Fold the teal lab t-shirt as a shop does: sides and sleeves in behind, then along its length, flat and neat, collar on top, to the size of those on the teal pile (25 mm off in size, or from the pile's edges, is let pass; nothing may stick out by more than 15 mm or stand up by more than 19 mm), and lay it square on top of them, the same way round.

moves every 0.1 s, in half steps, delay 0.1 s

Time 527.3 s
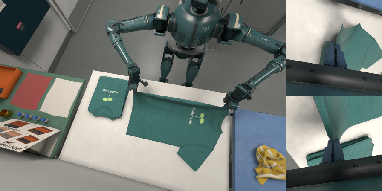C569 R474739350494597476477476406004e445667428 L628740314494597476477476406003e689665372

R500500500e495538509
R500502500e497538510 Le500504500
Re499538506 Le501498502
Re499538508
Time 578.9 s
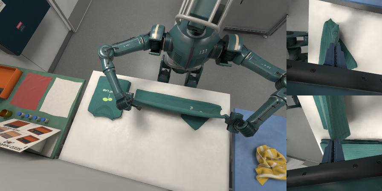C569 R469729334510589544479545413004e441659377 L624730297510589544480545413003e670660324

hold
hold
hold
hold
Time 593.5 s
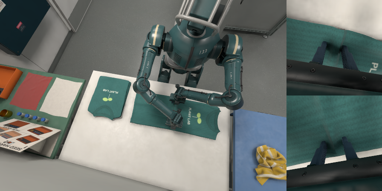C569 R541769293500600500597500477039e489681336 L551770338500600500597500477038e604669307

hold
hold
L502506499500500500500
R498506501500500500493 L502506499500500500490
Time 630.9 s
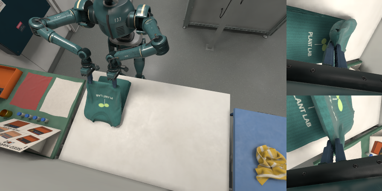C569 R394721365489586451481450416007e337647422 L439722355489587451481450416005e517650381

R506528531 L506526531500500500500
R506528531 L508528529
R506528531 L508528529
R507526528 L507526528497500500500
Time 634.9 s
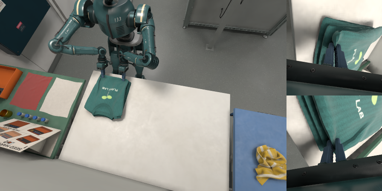C569 R401757395487577438483437425008e346677410 L446758385487578438483437424005e503678375

hold
hold
R500500500503500500507 L500500500500500500510
R500498500503500500517 L499498498500500500519
R499496498 L499494498
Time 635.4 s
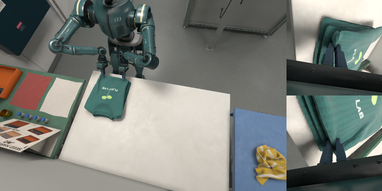C569 R401757395487578439483437424019e346677410 L446758385486577438483437424005e503678375

R500494500500500500508 L501494502500500500522
R503494510e506494495 L503494510
R504496522 L505496519
R507496528 L507496528
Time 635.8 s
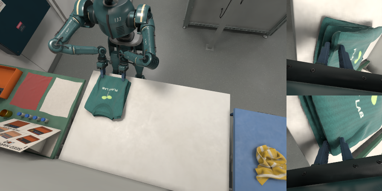C569 R401756397487578439483437424027e347676410 L446757387486578438483437424026e503678375

R507496532 L507496532
R509492534 L508494537
R507490535 L509492534e480508500
R504494522 L504492522
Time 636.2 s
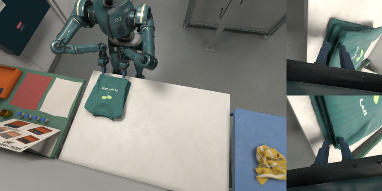C569 R403755404487578439483437424027e350679409 L448755394486578438483437424027e500681375

hold
hold
hold
R501486494505500496540 L501488494506500498540
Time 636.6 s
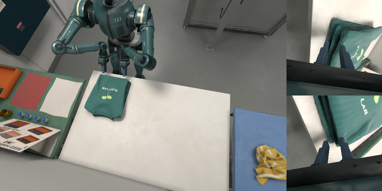C569 R403754405487578439483437424027e350680409 L448755395486577438483437424027e499681375

R500470487508500494540 L502472486510500497540
R497460480511498491540 L501460479512500496540
R494458477515498490540 L502456476515500493540
R492452471517498489540 L503452472517500492540
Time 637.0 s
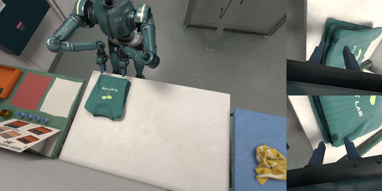C569 R403747402492583445481444419056e342670413 L449747391489583445481444419054e506672375

R494448467516498488540e452432543 L503448468518498494540
R493446462517498486540 L503446462519498492540
R492446458519498485536 L502446458519500492537
R491446453519498485500 L504448454522500493500
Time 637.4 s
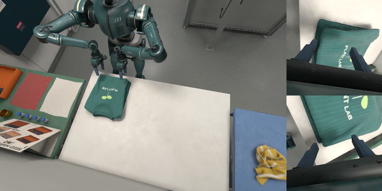C569 R401736394501590456477457412092e332657423 L449736383494590457479457412090e517660378

R492446448519498485500 L505448451522500493500
R491448443519498485500 L505448448522500493500
R490452445517498486500 L504452446519500492500
R490456445517498486500 L504456444519500492500e506478508
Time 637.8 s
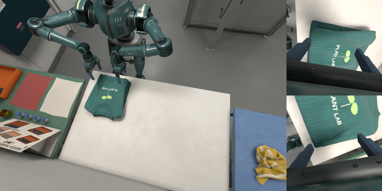C569 R400727384510594467475471408110e329652428 L450727374499595470477471407109e523654381

R490458445517498486500 L506458442519500492500
R491464446516498488500 L507464447517500492500
R492468451515498490500 L503470449515500493500
R493474455514498492500 L503474455512500496500
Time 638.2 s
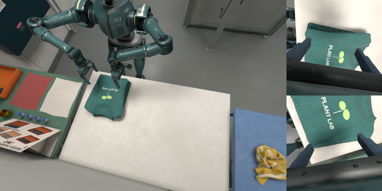C569 R398718372519596479474485405110e328652429 L451718362504598483476485404109e523651382

R493480462509498493500 L503478462510500497500
R496488478 L503486478506500498500
R498496494502500499500e503492500 L501496492
R500500500e503492500
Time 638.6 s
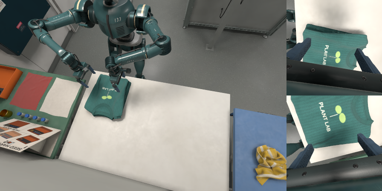C569 R396714366523596486475492404110e331653426 L452714355506599490476492403109e521651381

hold
R499500496 L500500497
R494498482 L496498485502500499500
R490496465503500500500 L491498469
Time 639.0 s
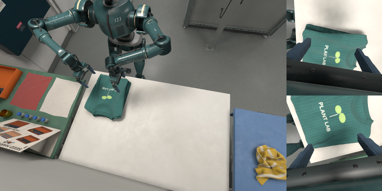C569 R396714366523596486475492404110e331652426 L452715355506599490476491403109e521651381

R486496450504498499500 L488496456504498499500
R484496441504498499500 L488496446504498499500e467502490
R482496435504498499500 L487494441506500498500e460500491
R481494434504498499500 L486494440504500499500
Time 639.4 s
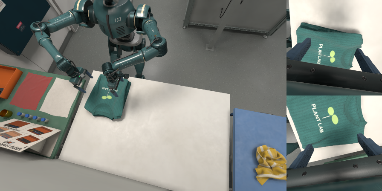C569 R393713353524596489476495403110e337654420 L449714344508599494476495403109e513652379

R481496434504500499500 L486494443504500499500
R482494438504500499500 L487494444504500499500
R487496447504498499500 L487496451504500499500
R488496456 L490496462
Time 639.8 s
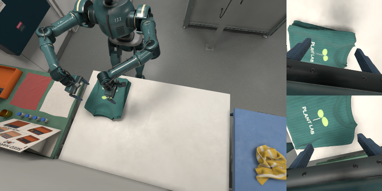C569 R389712340525597494477500403110e346657412 L446712332508600498476500403109e503654377

R493498475 L494498479
L499498493500500500500
hold
L500500500
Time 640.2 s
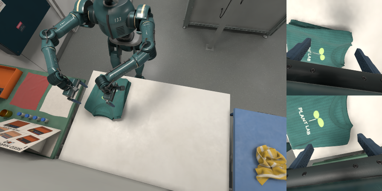C569 R388712337525597494477500403110e349658410 L445712329509600498476500403109e500655377

R499500498 B501500500
B510500499
B525500497
R499504496502500499500 B539501495
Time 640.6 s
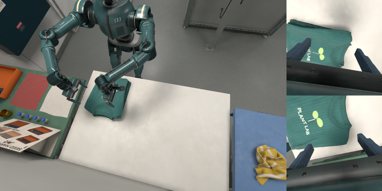C569 R387711335525597493477499403110e348658409 L445712328508600498476500403109e500655375

B545501494
B541501494
B529500496
hold
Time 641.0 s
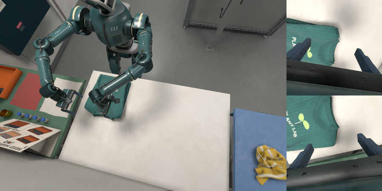C569 R381712317525597494475500403110e343658392 L438713308509600498474500403109e494655355

hold
hold
hold
hold
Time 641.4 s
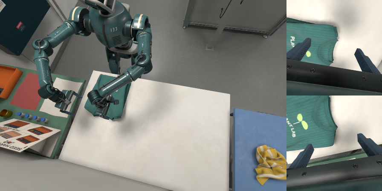C569 R381712318525597493475500403110e343658392 L438712309508600498474500403109e494655355

hold
hold
hold
hold
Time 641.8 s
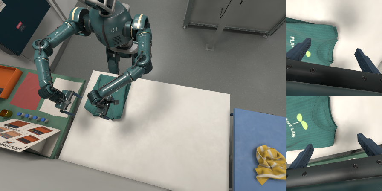C569 R381712317525597493475500403110e343658392 L438712309508600498475500403109e494655355

R497512502501500502460 L500510500500500500460
R495524507501500504460 L501522502501500502460
R495534509501500507460 L501532502501500502460
R495538509502500509465 L501536502500498503468
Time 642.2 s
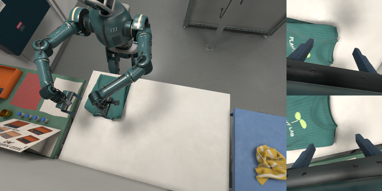C569 R380715318523597494475500403096e343659392 L438715309508600498475500403093e494656355

R493542511503500510500 L502540503500498503500
R491544512503498510500 L504542502501498504500
R490548513503498510500 L502546503
R490550513503500510500 L501546502501500504500
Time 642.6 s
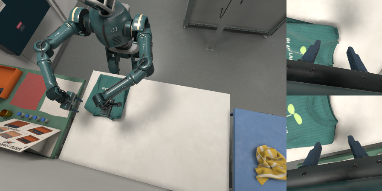C569 R378725321515599496476500403066e342662392 L439725310505600499476500403066e497662354

R491552515503500510500 L502548503e506518498
R491550515503500510500 L502546503501498504500
R491548515503498510500 L502546503
R491548512502498509500 L501544502501500504500
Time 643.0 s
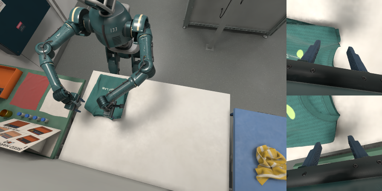C569 R376736324508600499476500403066e342665391 L439735310503600499476500403066e498666354

R492542509502500509500 L501542502501500504500
R493540511502500509500 L502538503
R495534509502500509500 L501532502501498502500
R496528508 L501526502
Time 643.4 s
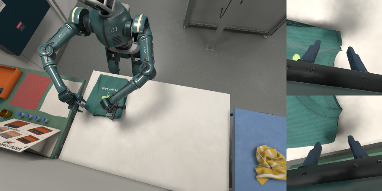C569 R375745326502600500476500403066e343668390 L440743311501600500477500403066e499671354

R495516504500500503500 L500516500
hold
R500500500
hold
hold
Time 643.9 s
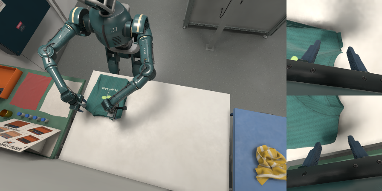C569 R374747326500600500476500403066e343669390 L440745311500600500477501403066e499672353

hold
R500506500 L500506500
R503514500 L500516500
R503522500 L500524500
R503526500 L499526498
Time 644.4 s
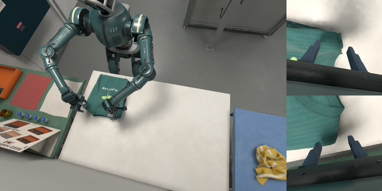C569 R375749326500600500477500403066e343670390 L440748311500600500477501403066e499673353

R502528499 L499528498e493506501
R503530500 L499530498
R504528499 L499530498
R504526499 L499528498
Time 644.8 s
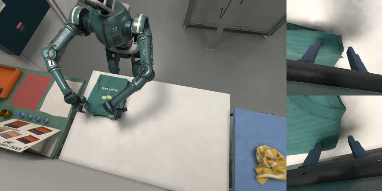C569 R375755326500600500476500403066e344673390 L439753311500600500477501403066e497675353

R503522500 L499522498
R503518500 L498518501
R500512500 L500512500
R500506500
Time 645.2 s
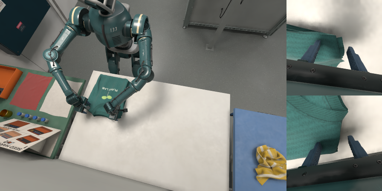C569 R376759326500600500477500403066e346675389 L439758311500600500477501403066e496678354

hold
hold
R501506502506500501496 L498502501504500499496
R501508504512500499490 L500506503512500499490
R502508506513500497500 L501506504513500497500
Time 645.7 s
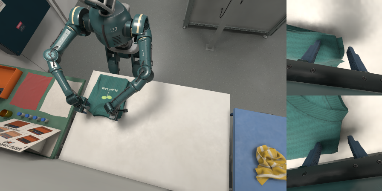C569 R376759327500600503477503403058e348677388 L439758311501600503477503403058e494679354

R501506504512500496494 L502504506513500497492
R502506506510500497500 L501504507510500497500
R502506506506500498493 L501502507506500498493
R501504507 L501500507
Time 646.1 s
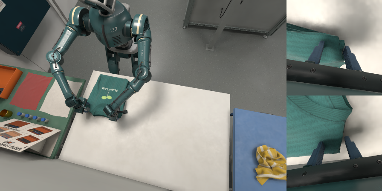C569 R377759328503599512477512403046e350679387 L440759312503599511477512403044e491681354

R501502507500500500490 L502500506500500500493
R502504506498500501490 L502500506
R502504506498500501492 L503500508500500500493
R501504507 L502500509
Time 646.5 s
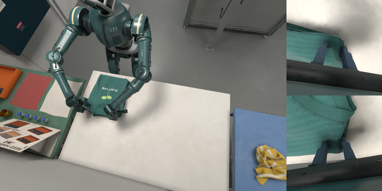C569 R377759330503599512477513403034e349678388 L440759314503599512477512403034e493680354

R501504507500500500493 L503502508500500500493
R502504509 L501502507
R502502509500502500492 L501500507500500500492
R502502509 L502500509
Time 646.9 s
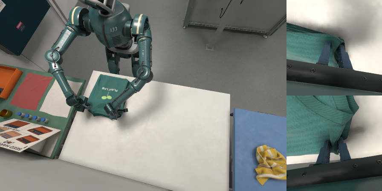C569 R377759331503599512477512403017e347677388 L440759315503599511477512403016e495680354

R501504512500500500493 L505500509502500499493
R501502512 L505502509502500499493
R503504510 L502502509
R503504508 L502504506
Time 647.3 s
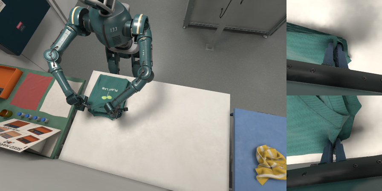C569 R377758333503599511477512403008e345676389 L441758317503599512477512403007e496679354

hold
hold
hold
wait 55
R501486504497500500500 L501486504496500501500
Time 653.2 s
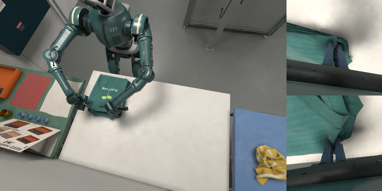C569 R378758333503599511477512403007e345676389 L441758318503599512477512403007e497679354

R502468506493500501500e482466509 L502466509491500502500e528468501
R503452510490500503500 L503452513488500504500
R503444513488500504500 L504446515488500504500
R504440515485500504500 L504440515487500503500
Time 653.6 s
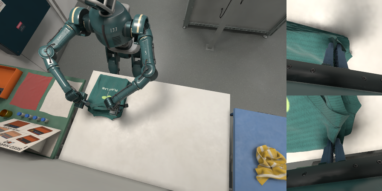C569 R378751335501600506477506403007e342671391 L441751320501600505477505403006e502674354

R504438518485500504500 L504438518487500503500
R504436522485500504500 L504436522485500504500
R507434525487500503500 L507434525485500504500e534456511
R508432529487500503500 L508434529484500502500e534454514
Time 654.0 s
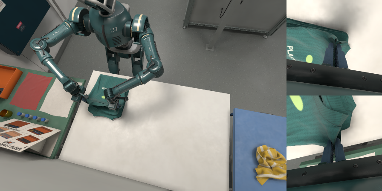C569 R379738339498600494477494403007e336661396 L442737324498600495477494403006e510666355

R506430533484500502500 L509432534484500502500e536456517
R508432537484500502500 L508434537485500504500e535460519
R508432537485500504500 L508432537485500504500
R508432537485500504500 L510432535485500504500
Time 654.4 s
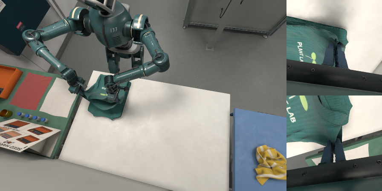C569 R381723346497598483477483404007e330651403 L444723331496598483477483404006e517657359

R506432533485500504500 L509432534484500502500
R507432528485500504500 L507432528484500502500
R506432523485500504500e496458531 L506434523485500504500
R505434519485500504500e498462530 L505434519487500503500
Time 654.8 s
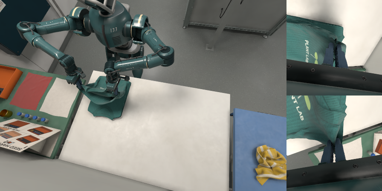C569 R382707353493595470478470407007e327641412 L446707338493595470478470407006e524649364

R505436516487500503500 L505438516487500503500
R503440513488500504500 L503440513487500503500
R501444512490500503500 L501444512488500501500e507472515
R502448509490500503500 L502448509490500503500e505472516
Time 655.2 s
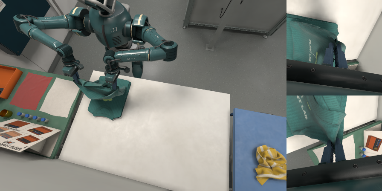C569 R383696356491592462479461410007e326636417 L446695340491592463479461410006e526645367

R501456507491500502500 L501456507490500503500
R502474503494500502500 L501474504
R501490502 L501490502
hold
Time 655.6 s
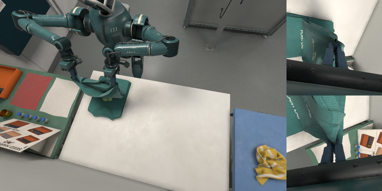C569 R383688357490590457479456413007e326633420 L447688342490590458479456412006e528640369

hold
hold
hold
hold
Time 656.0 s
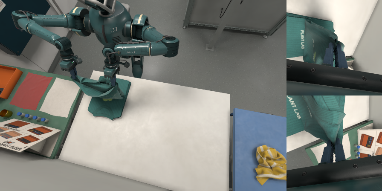C569 R383688357490590457479456413007e326633420 L447688342490590458479456412006e528640369

hold
hold
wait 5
R500486503497502500500 L498486494497502500500
R501472507496504501500 L496472488496506501500
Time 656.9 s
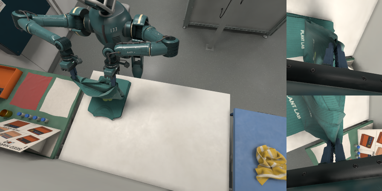C569 R383688357490590457479456413007e326633420 L447687342490590458479456412006e528640369

R500464510494506502500 L493462485494508502500
R501462512494508502500 L491462482491508502500
R501466514494508502500 L488466479491510502500
R501472517494510502500 L486472475494512502500
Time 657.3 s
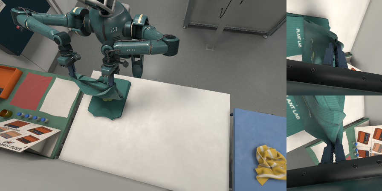C569 R383681359487588454475452416007e326630422 L445680338486588454475452416006e528639370

R500482520496512501500 L482480474496512501500
R503488520496512501500 L478490472496514501500
R502494522497512502500e510482510 L477494470496516501500
R503496523498514501500e512480509 L474496467497516502500
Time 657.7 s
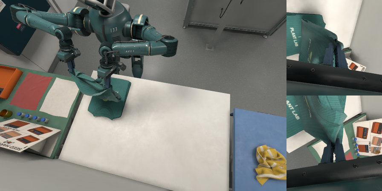C569 R384677364481586452469449420007e328626425 L440677331480586453466449421006e525639368

R506496523498516501500 L470496468498518501500
R506496523498516501500 L465496469498518501500
R507498522498516501500 L461496470498518501500e476500488
R510498523498516501500 L459496471498518501500
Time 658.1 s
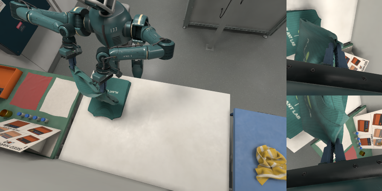C569 R385676368476585454461448424007e330623425 L434676325474586455458448425006e522641366

R510498523500516500500 L461498472498518501500
R510500520500516500500 L462500477498518501500
R511500517500514500500 L463498478497518500500
R511500514500512500500 L465498481498516501500
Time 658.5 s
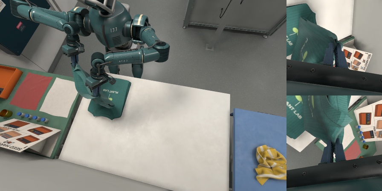C569 R387676372470585456453447430007e334620425 L426676320468585459449448432006e516641363

R506500508 L479498489
R502500503
hold
hold
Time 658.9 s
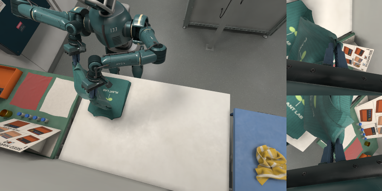C569 R388676374468585457450447431007e336618424 L422675318466585460445447435006e512642362

hold
hold
hold
B500501500
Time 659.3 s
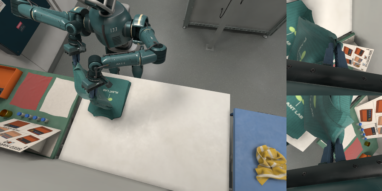C569 R388676374469585457450447431007e336618424 L422676318466585460445447435006e512642362

B499503500
B499506499
B499508499
B499510499
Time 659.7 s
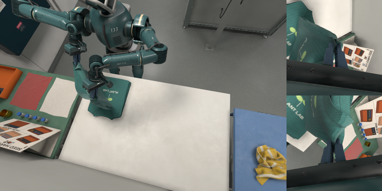C569 R390676374468585458450447431007e338618424 L424675318465585460445447435006e514642361

R500500500500502500500 B499511499
B499513498
B499515498
B499517498
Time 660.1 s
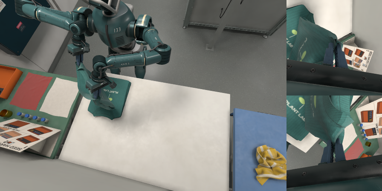C569 R394676373468585458449447432007e342618424 L428675317465585460445447435006e517642361

B499518497
B498520497
B498522497
B498524497
